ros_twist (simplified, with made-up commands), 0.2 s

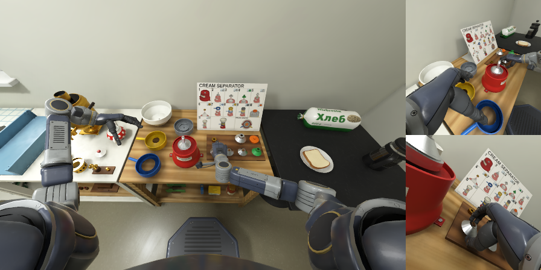R 510 -71 35, 37 -1 -93, 93 -1 37, 38, tips 15 21 124, 24 74 126, 6 73 125, -10 41 61, -21 40 56. L 488 331 230, -32 -48 -82, -83 55 0, 96, tips 15 12 123, 21 -106 124, 4 -106 125, -13 -107 122, -28 -104 102. Base. Head 0 52. Camera 108 1 712, 61 0 -79, 0 -100 0

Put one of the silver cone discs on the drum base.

right_twist: {linear: {x: -0.001, y: 0.003, z: 0.004}, angular: {x: 0.00, y: 0.00, z: 0.00}}
right_gripper: {position: 0.023}
right_thumb: {thumb_x: 0.000, thumb_y: 0.000, thumb_z: 0.000}
right_index: {index_x: 0.000, index_y: 0.000, index_z: 0.000}
right_middle: {middle_x: 0.000, middle_y: 0.000, middle_z: 0.000}
right_ring: {ring_x: 0.000, ring_y: 0.000, ring_z: 0.000}
right_little: {little_x: -0.001, little_y: 0.005, little_z: -0.004}
left_twist: {linear: {x: 0.000, y: 0.000, z: 0.000}, angular: {x: 0.00, y: 0.00, z: 0.00}}
left_gripper: {position: 0.096}
left_thumb: {thumb_x: 0.000, thumb_y: 0.000, thumb_z: 0.000}
left_index: {index_x: 0.000, index_y: 0.000, index_z: 0.000}
left_middle: {middle_x: 0.000, middle_y: 0.000, middle_z: 0.000}
left_ring: {ring_x: 0.000, ring_y: 0.000, ring_z: 0.000}
left_little: {little_x: 0.000, little_y: 0.000, little_z: 0.000}
cmd_vel: {linear: {x: 0.000, y: 0.000}, angular: {z: 0.00}}
head: {pan: 0.00, tilt: 0.00}
